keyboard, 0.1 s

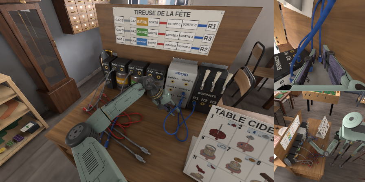R 217 509 454, 70 71 -11, -69 70 15, 19. Base. Camera 562, 0 63 78, 100 0 0

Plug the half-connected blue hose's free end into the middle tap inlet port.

> d5 f5 k1 e1 x5
